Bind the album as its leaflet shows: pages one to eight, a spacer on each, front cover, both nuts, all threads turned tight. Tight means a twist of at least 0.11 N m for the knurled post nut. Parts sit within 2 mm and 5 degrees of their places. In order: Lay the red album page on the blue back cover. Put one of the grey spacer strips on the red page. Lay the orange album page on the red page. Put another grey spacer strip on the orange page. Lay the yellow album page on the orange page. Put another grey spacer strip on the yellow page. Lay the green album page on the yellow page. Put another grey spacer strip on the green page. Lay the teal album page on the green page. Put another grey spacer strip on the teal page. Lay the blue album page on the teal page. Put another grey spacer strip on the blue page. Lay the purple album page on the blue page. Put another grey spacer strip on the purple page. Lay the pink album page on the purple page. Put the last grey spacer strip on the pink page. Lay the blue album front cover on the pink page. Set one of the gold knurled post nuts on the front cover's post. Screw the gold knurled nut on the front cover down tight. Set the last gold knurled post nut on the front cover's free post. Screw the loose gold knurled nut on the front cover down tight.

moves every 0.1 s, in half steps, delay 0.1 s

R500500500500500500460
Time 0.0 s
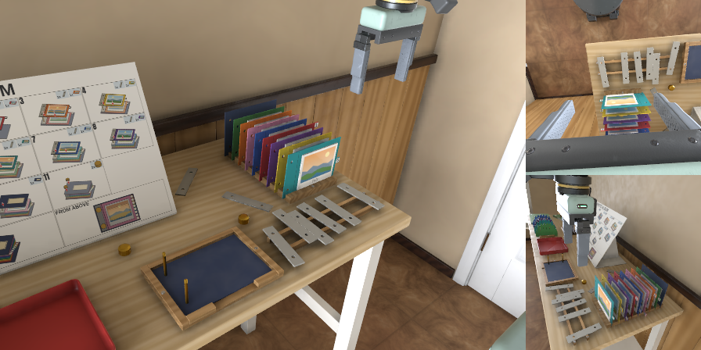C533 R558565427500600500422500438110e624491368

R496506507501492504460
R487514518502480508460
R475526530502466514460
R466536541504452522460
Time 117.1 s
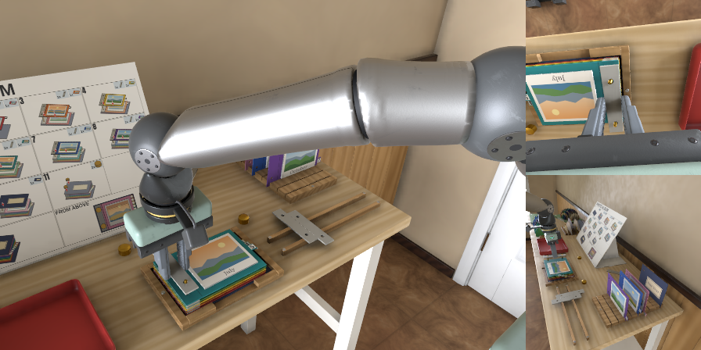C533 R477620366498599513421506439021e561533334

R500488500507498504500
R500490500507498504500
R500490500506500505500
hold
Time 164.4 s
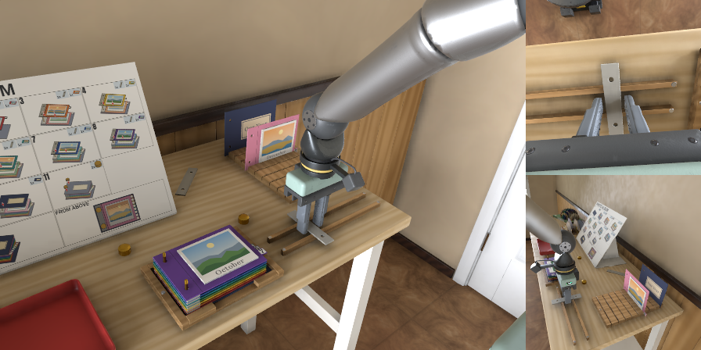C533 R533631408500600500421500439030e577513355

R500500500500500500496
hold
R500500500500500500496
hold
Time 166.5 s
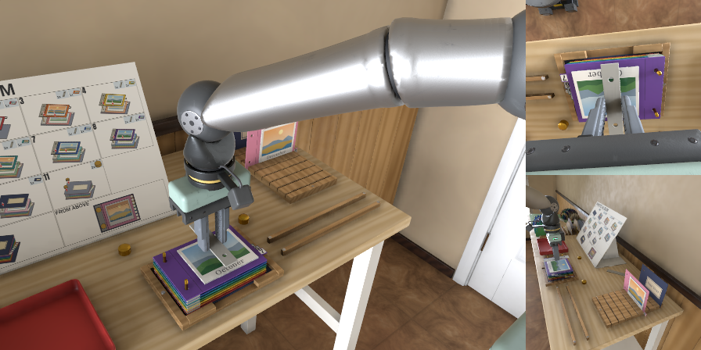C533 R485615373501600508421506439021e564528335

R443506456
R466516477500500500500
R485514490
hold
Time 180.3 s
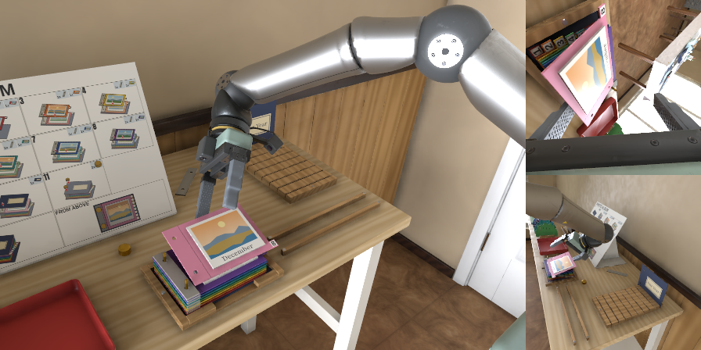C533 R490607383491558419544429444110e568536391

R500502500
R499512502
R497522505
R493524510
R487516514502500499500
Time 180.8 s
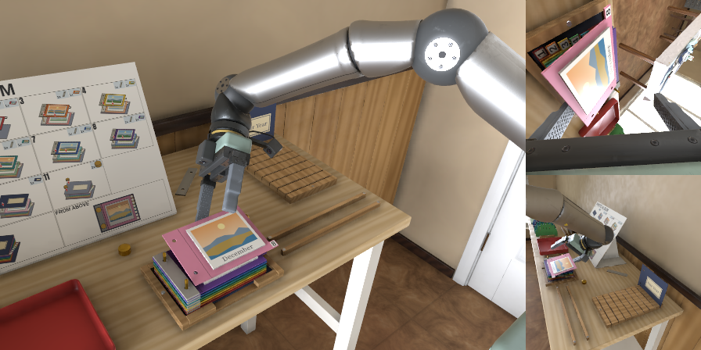C533 R489610384491558419544429445110e567540392

R485510513515498500500
R485504506530494502500
R489502497540490501500
R491504492546488501500
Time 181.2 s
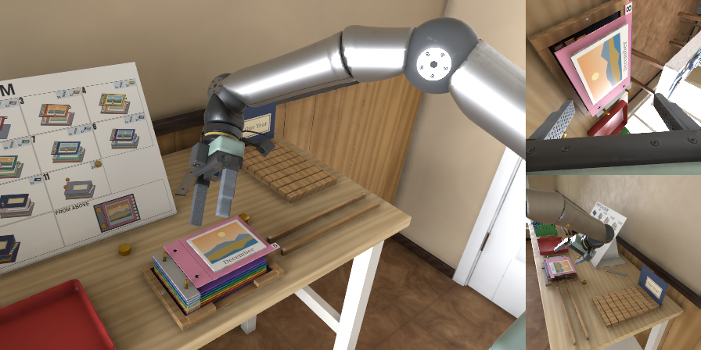C533 R486612385494572431547441434110e565538387

R494508487548488501500
R497510484548488501500
R499512482548488501500
R500514479550488500500
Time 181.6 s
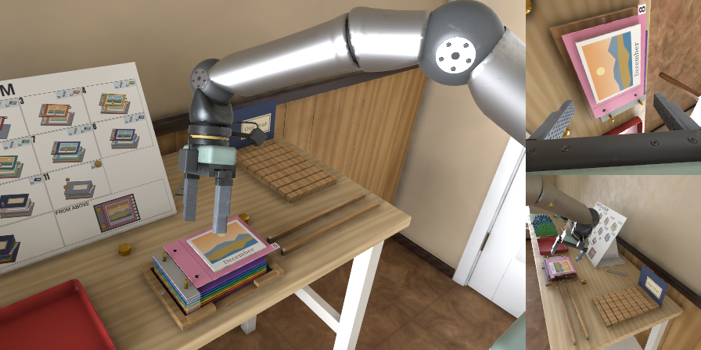C533 R485614383498590457553465423110e565530372

R502514479550488500500e501472412
R503512480546488501500e503478416
R500508485536490502500
R500506492525494501500
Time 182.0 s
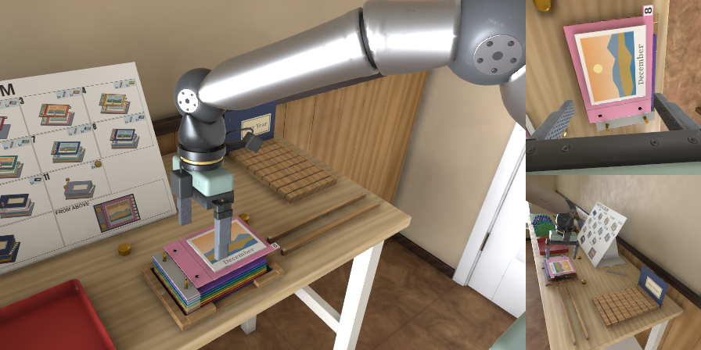C533 R486617378500600492560493420110e565525355

R501504496513498500500
hold
hold
hold
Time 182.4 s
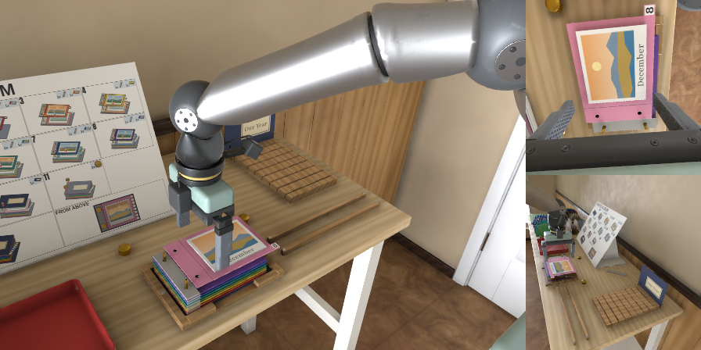C533 R486617378500600500561500421110e566524353

hold
hold
R503512495500500500487
R504522493
R504522493
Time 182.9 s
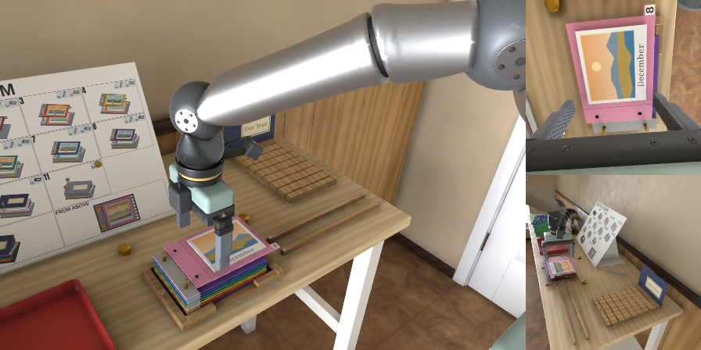C533 R486619377500600500562500421097e565525352

R501514498
R500508500
hold
hold
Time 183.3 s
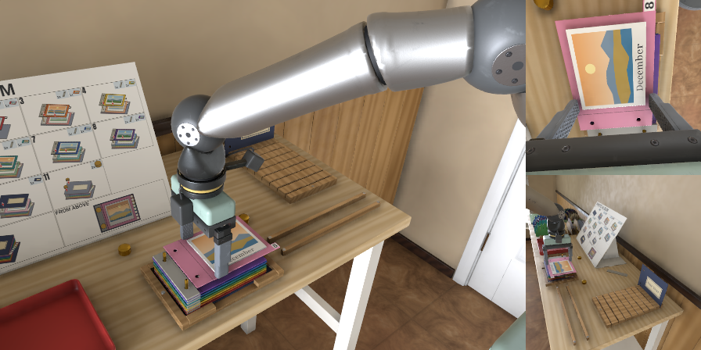C533 R486622376500600500562500421097e565525352

R500500500500500500460
R500500500500500500460
R500500500500500500490
R500500500500500500490
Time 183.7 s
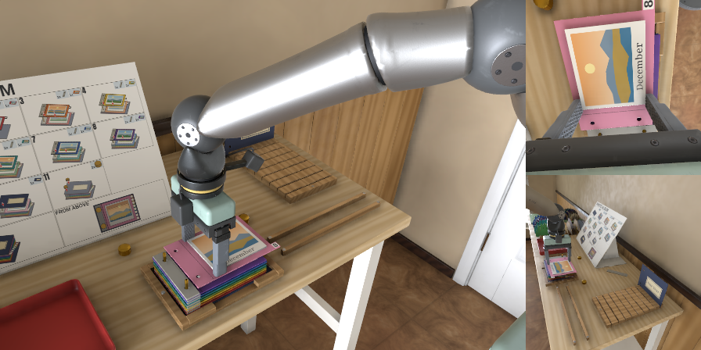C533 R486622376500600500561500421087e565525352

R500498500500500500490
R500482500
R499464498502500499500
R492458486512500499500
R483464472520500496500
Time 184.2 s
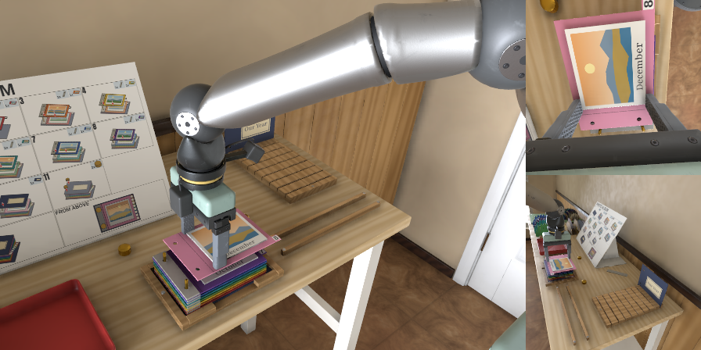C533 R486616375500600503561503421087e566523350

R483486472520502496500
R489510484514502498500
R493514492506500498500
hold
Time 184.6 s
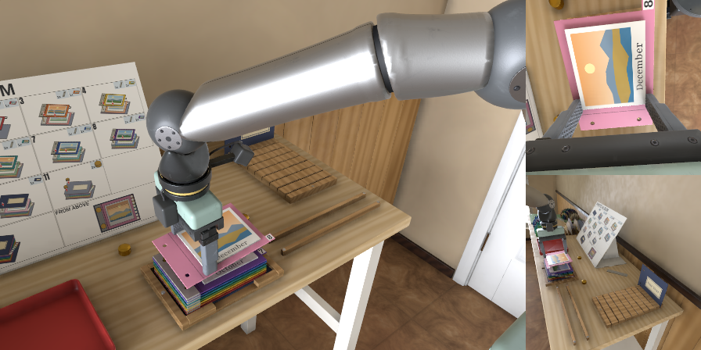C533 R483615371503599514561510421087e564526344

hold
hold
R500506500
R500514500500502500500
R500518500
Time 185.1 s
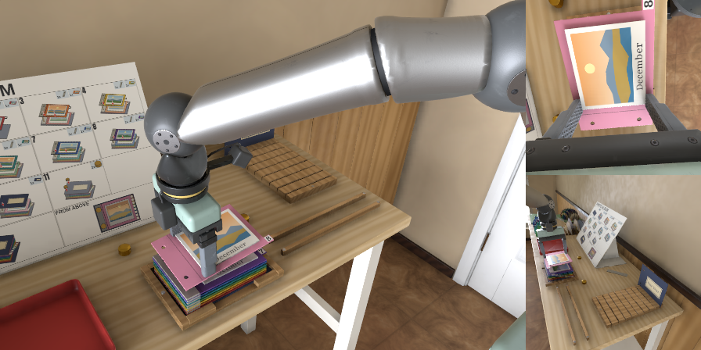C533 R483616371503599514561509421087e564527344

R500516500
R500512500498500501500
R500508500494500502500
R500506500492500502500
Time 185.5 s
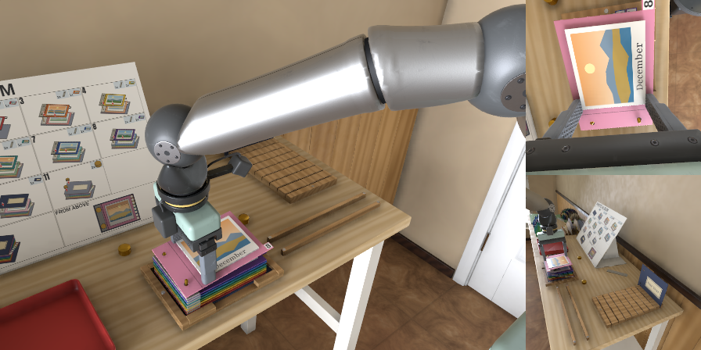C533 R483620371502599513560509421087e563527345

R500504500492500502500
R500504500492500500500
R500504500492500500500
R498506501492500502500
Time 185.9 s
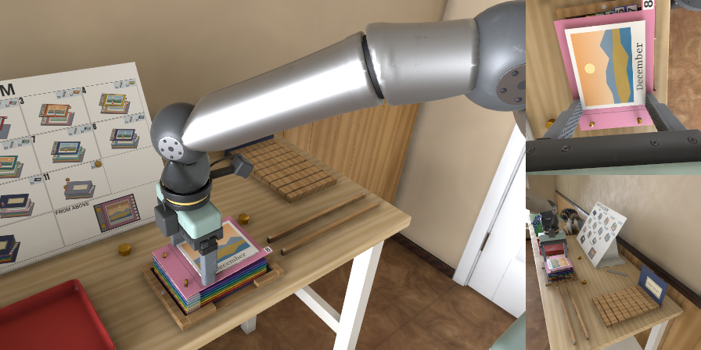C533 R483621371501600506560504420087e563527348

R500504500492500502500
R500504500494500500500
R500504500494500500500
hold
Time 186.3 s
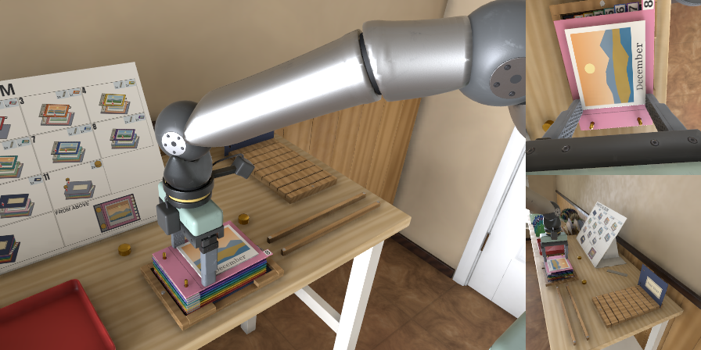C533 R483622371501600501560501420087e563527350

hold
hold
R501500502500500500510
R501500502500500500507
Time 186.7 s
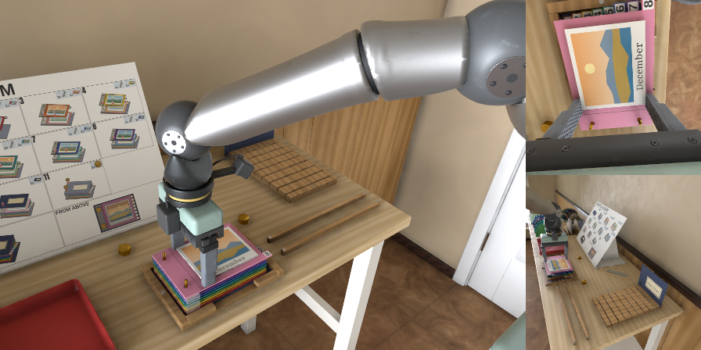C533 R483622371500600500560500420089e563527350

R501496502
R503480503500502500500
R510464514499508502500e516478497
R527456536495524506500
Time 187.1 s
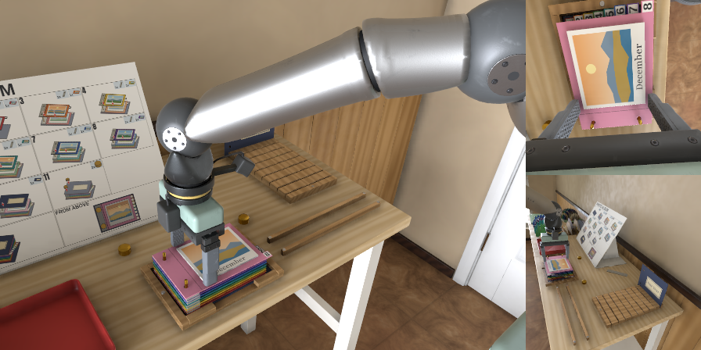C533 R483619372500600500559500419094e565525350

R542456559492540509500
R539458576491554511500
R524462581489562512500
R507466581487566512500
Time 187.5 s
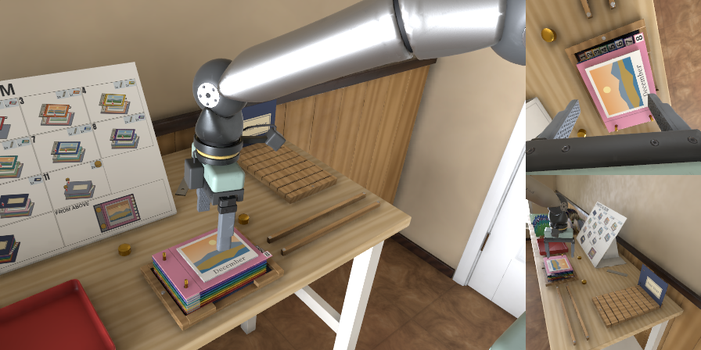C533 R491609385492600495529498404094e573516356

R493468583487568514500
R482470582489568514500
R480470581489566512500e494510521
R477470580487566514500e491512519
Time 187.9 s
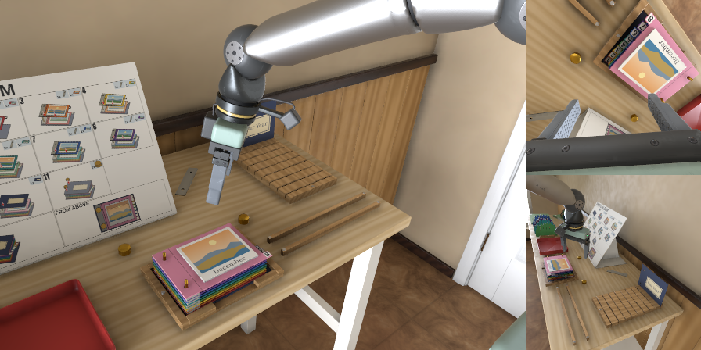C533 R489602404478597494477489403094e574516362

R477470580487568514500
R479470583489568514500
R476470582489568514500
R474470581487568514500
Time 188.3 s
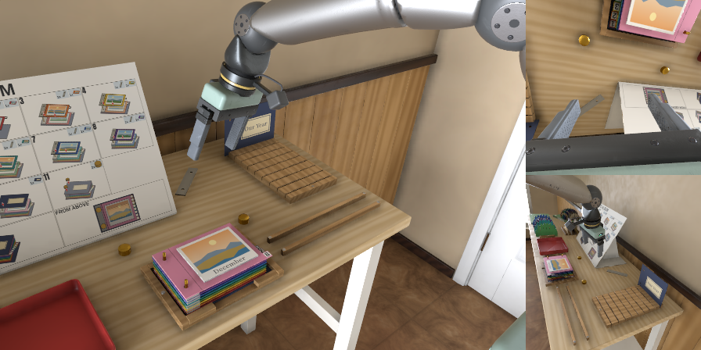C533 R484595422466594500434476429094e572519367

R470472582487566514500
R458474579489566514500
R447478574489566514500
R436488560491558511500
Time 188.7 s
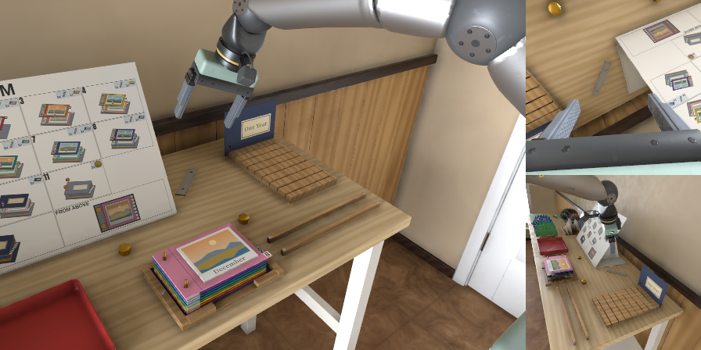C533 R475589442459590512410462479094e566529374

R432498547492548509500
R444514531495534506500
R465530516498520501500
R483526507499510498500
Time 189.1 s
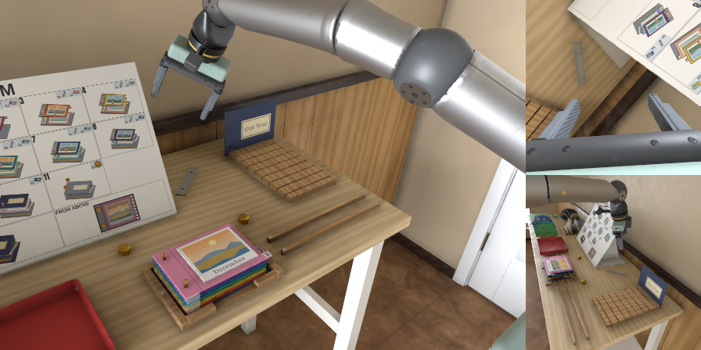C533 R464590449460590519409459504094e559547384

hold
hold
hold
R499504498
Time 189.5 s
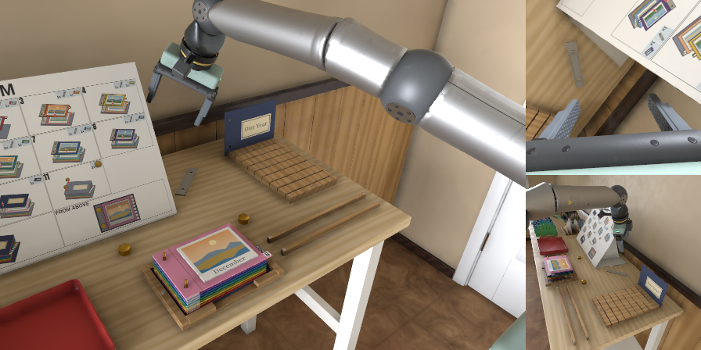C533 R463593449462590520409460507094e559550386

R499518498496506501500
R499536496492516502500
R497560497490526501500
R498578494487532500500
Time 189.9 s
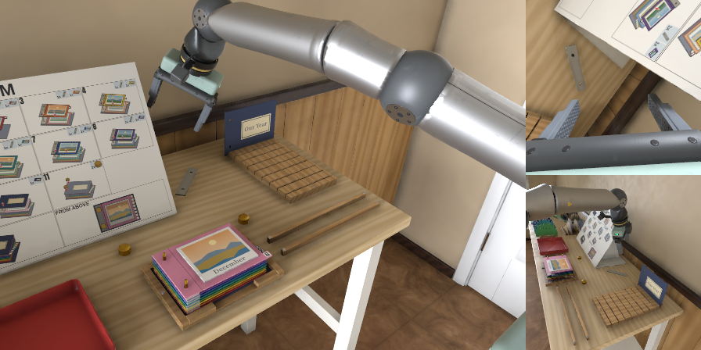C533 R462599449462591519410459516094e557551384

R499588496485536500500
R498582494484534503500
R496564495488526501500
R499542496492518500500
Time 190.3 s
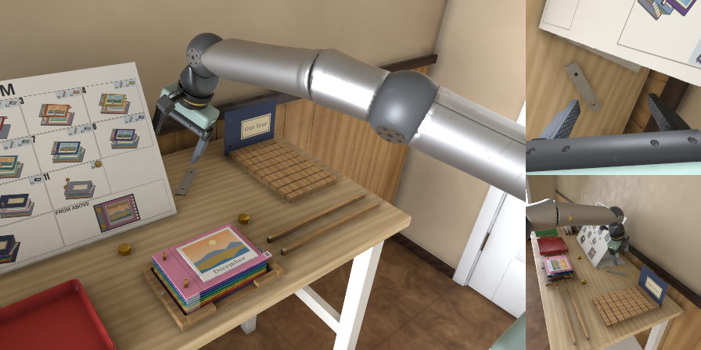C533 R462618448467593518419462545094e555559384

R499520498496510501500
hold
hold
hold
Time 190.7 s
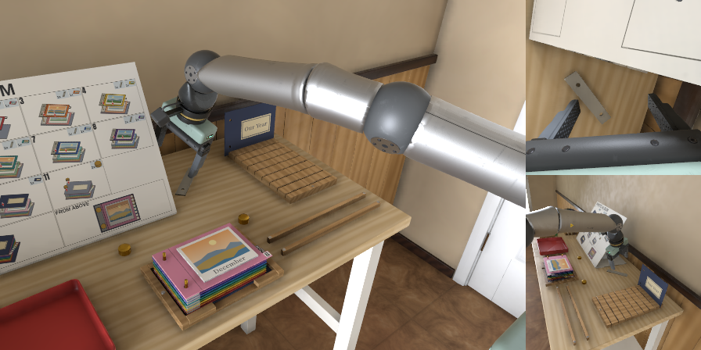C533 R462621447467593518421463549094e554561384

R500516500500500500460e495510491
R500534500500500500460e495516489
R500540500500500500460
R502532501500500500476
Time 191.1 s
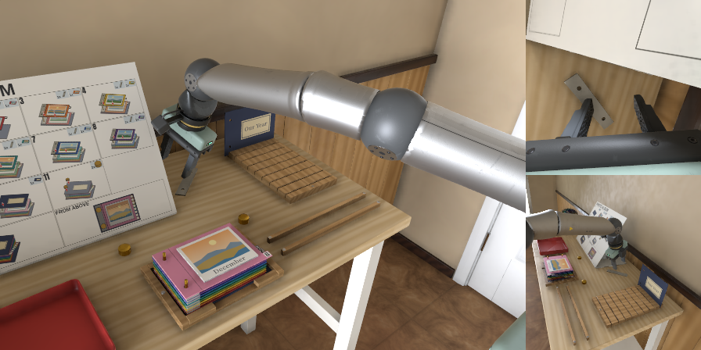C533 R462627447467593518421463549046e553563383

R500524500
R500518500
R500510500
R502504499499500498500
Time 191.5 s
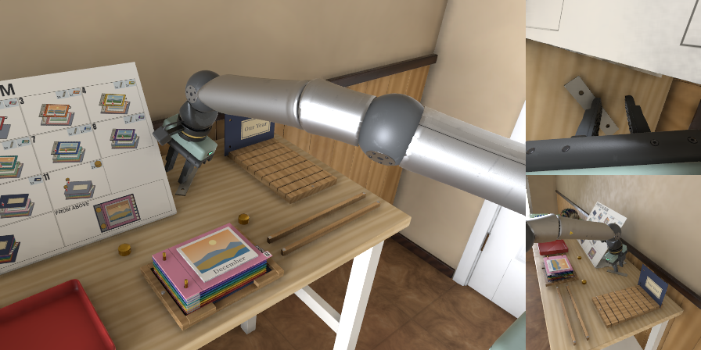C533 R462630447467593518421463549031e553565382

R513506494496500493500
R525508486494500487500
R532508482491500484500
R536508481491500482500
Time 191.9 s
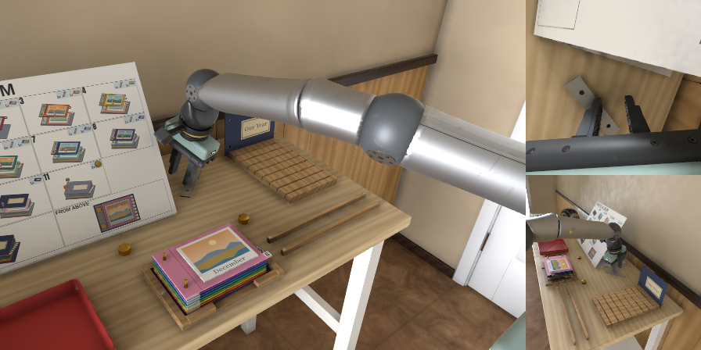C533 R466631445475596514418471550031e553564382

R540510480491500482500
R541510476489500482500
R538510479489500482500
R530508483492500486500
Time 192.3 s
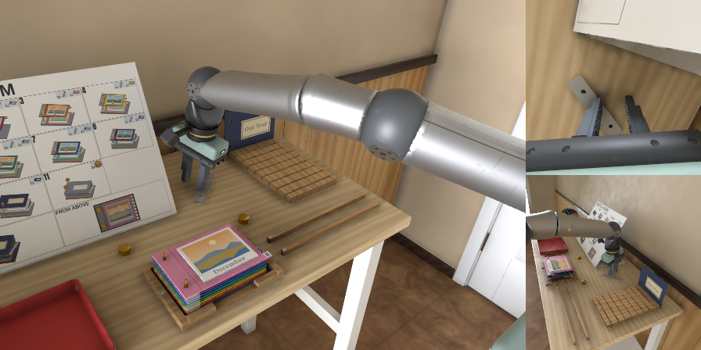C533 R475632440489599506415487552031e553562381

R518506491495500491500
hold
R500492500
R502482499500498500500
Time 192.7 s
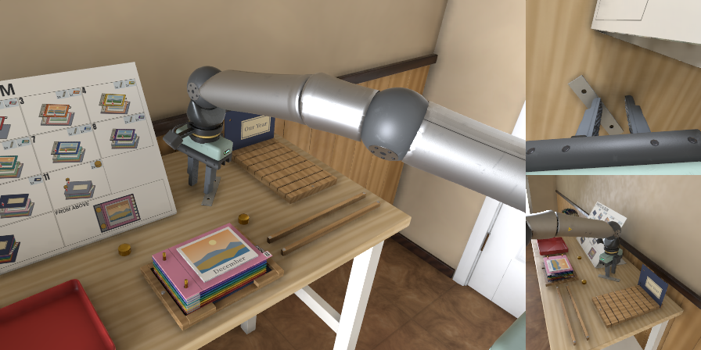C533 R477632439491600505415490552032e553562381

R508478498499484498500
R515484496498468494500
R524492495497456490500
R526500497497452488500
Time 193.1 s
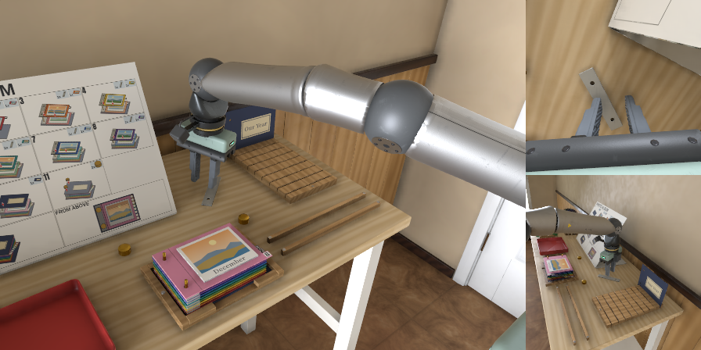C533 R480628438495600502406494532032e554558381

R522502498497462490500
R514500498498474492500
R508498500499486496500
hold
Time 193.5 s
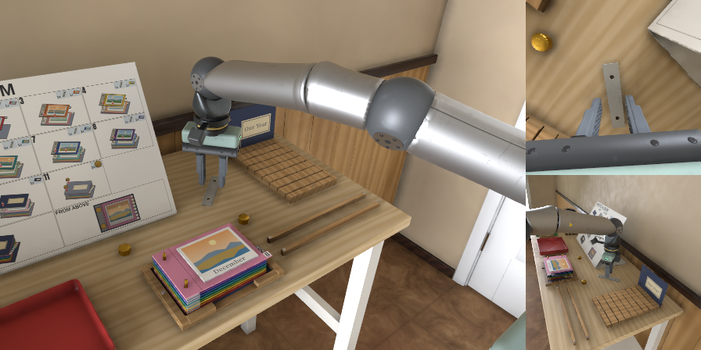C533 R484628438500600500401500511032e554558382

hold
R498500499
hold
R500502500
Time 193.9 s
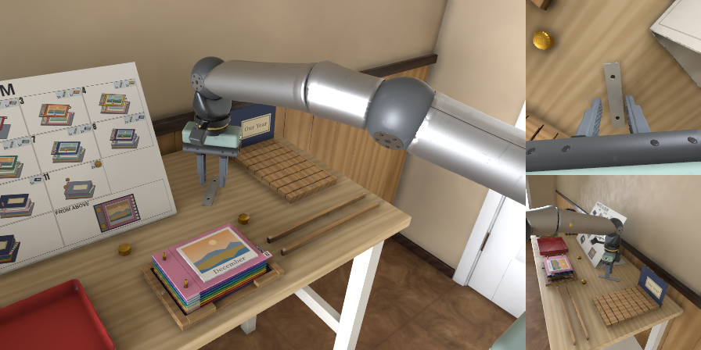C533 R483628438500600500401500511032e554558382

R499506502500498500500
R495510504500496500500
R495514504
R498518501
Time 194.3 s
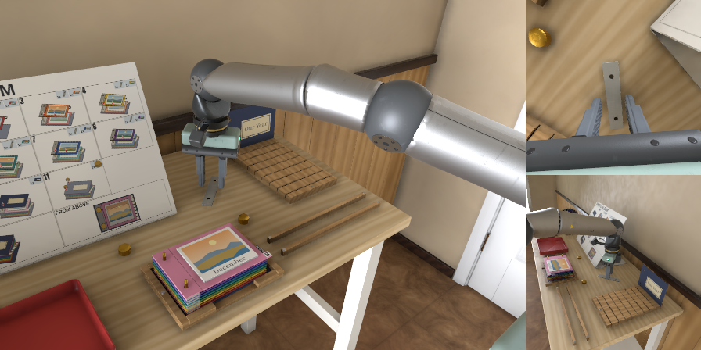C533 R483630438500600500400500509032e554561384

R500518500
R500514500
R500508500
hold
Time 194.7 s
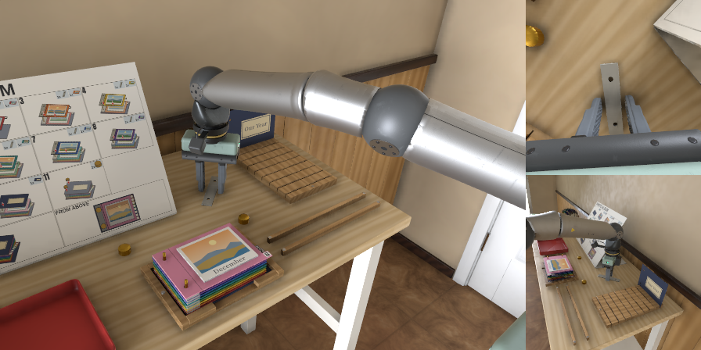C533 R483633438500600500400500509032e554562384

hold
R500500500500500500496
hold
R500500500500500500496
hold
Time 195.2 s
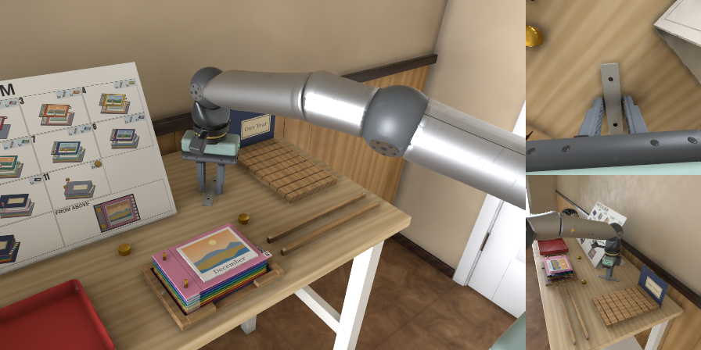C533 R483633438500600500400500509024e554562384

R500500500500500500496
hold
R500500500500500500496
hold
R500496500500500500496
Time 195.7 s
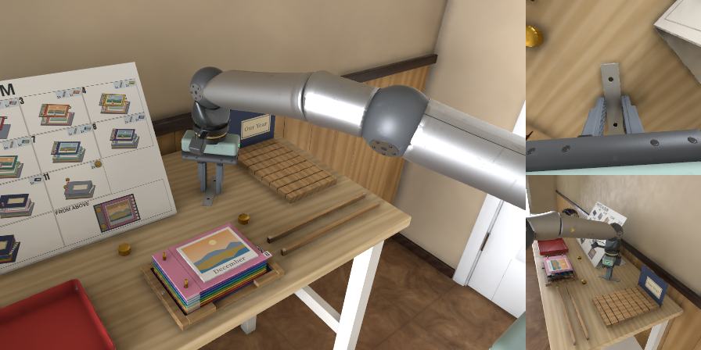C533 R483633438500600500400500509021e554562384

R500480500
R499460496500498500500
R499438484502494499505
R498428463502490499500
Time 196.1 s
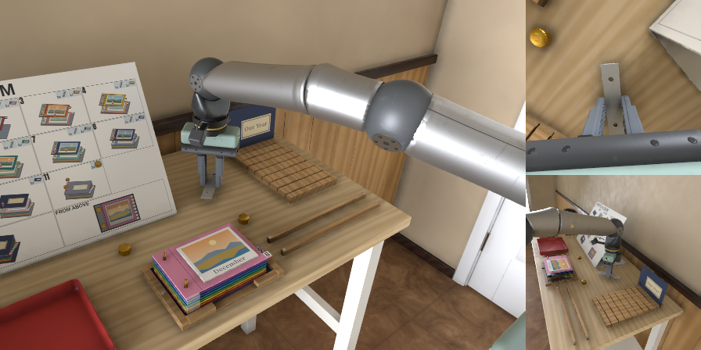C533 R483623436500600501400500506021e555557382

R495448435502482499500e494450437
R494476414501474498500e495454420
R490490403503472497500
R493492404503472497500
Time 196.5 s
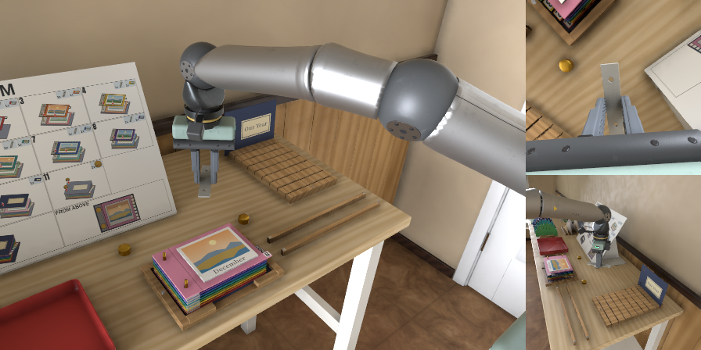C533 R481617419501600502401501490021e554546367

R492494402503470497500
R492494402504470499500
R492494400502472499500
R492494400503472497500
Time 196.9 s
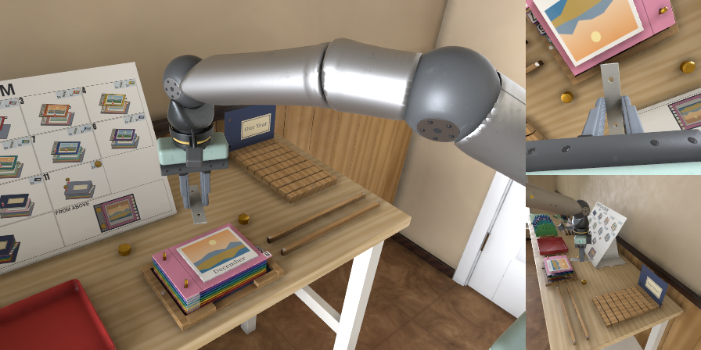C533 R479616397501600505405502468021e556539351

R492494402503470497500
R492494402501470498500
R493496404502472499500
R491496411504474499500e510496449
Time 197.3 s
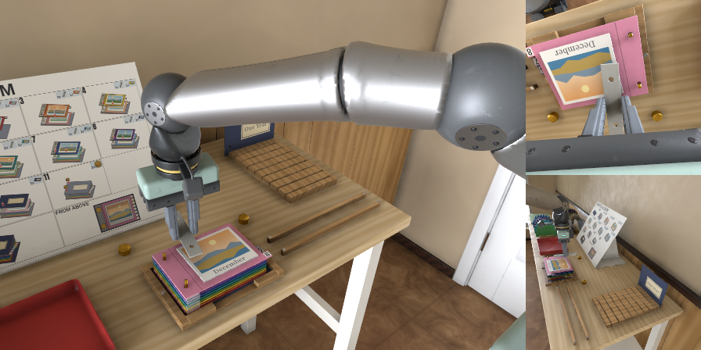C533 R477615376501600507415505447021e559535339

R496506437501482498500e505504461
R498518463499490498500e500506479
R498514486500494500500
R498504494
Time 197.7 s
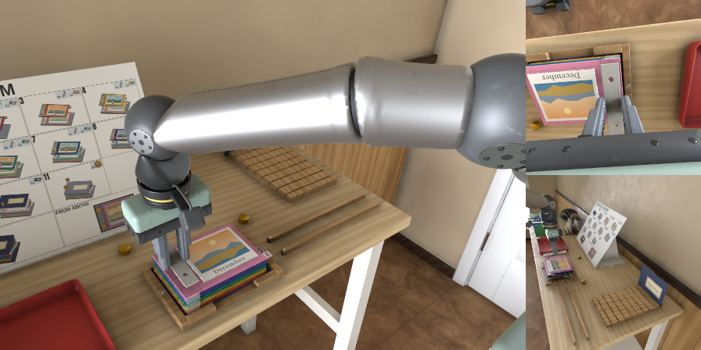C533 R476617366501600508421506439021e559536334

hold
hold
R500506500
R500514500
R500518500
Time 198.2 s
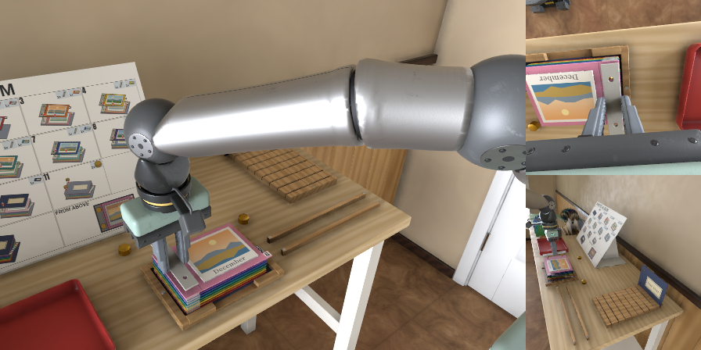C533 R476618366501600508421506439021e559536333

R500516500
R500514500496500501500
R500510500492500500500
R500508500492500500500
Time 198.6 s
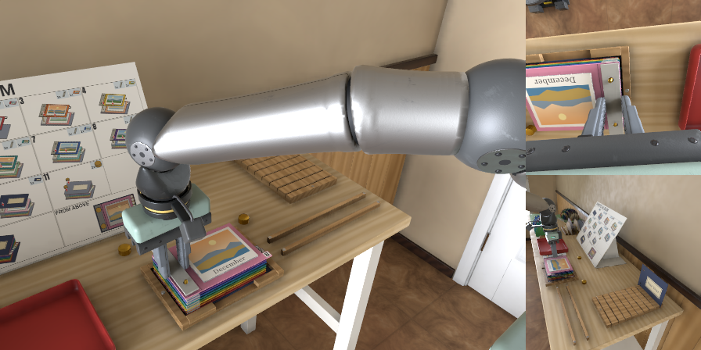C533 R476620366501600506421504439021e558537335

R500508500494500502500
R500508500494500502500
R500508500494500502500
hold
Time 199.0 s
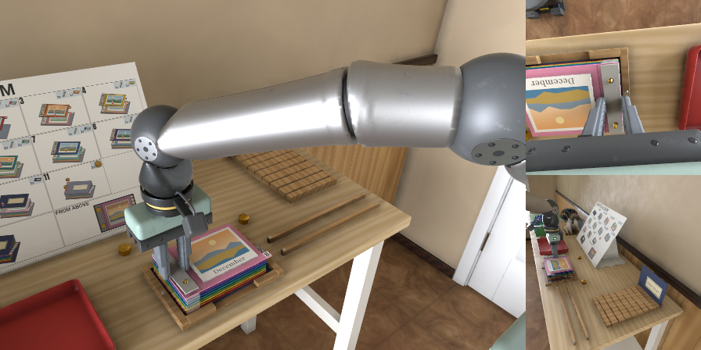C533 R476621366500600501421501438021e558536337

hold
R500502500502500499500
R500498500506500500500
R500496500509500502500
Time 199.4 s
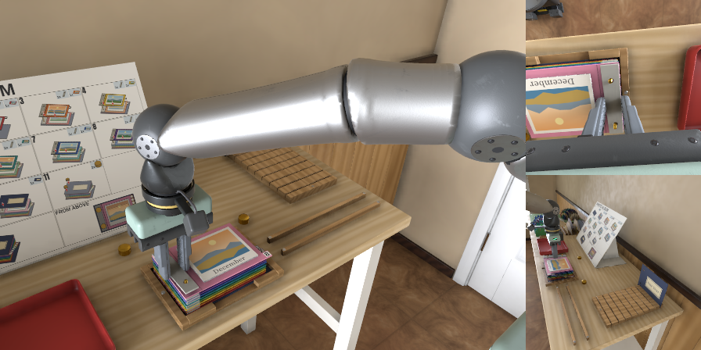C533 R476621366500600501421501438021e558536336

R500492500509500504500
R500488500509500504500
R500490500509500502500
R500492500509500502500
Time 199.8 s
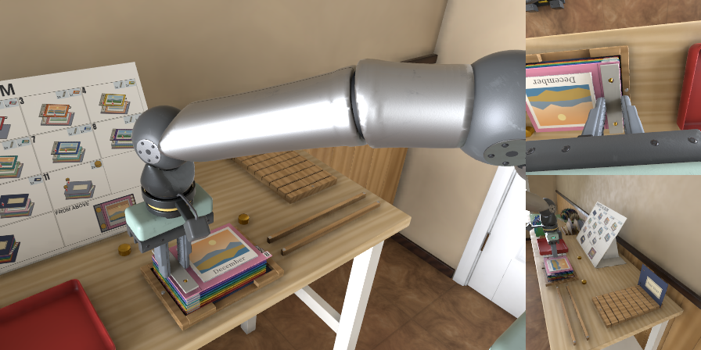C533 R476619366498600509421504438021e560535333

R501492502509500502500
R500490500507500502500
R499494498507500502500
R500496500
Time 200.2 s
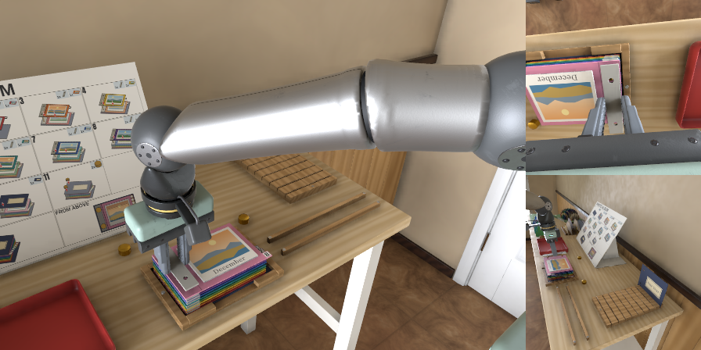C533 R476618366496599514421506439021e561534330

hold
hold
hold
R500508500
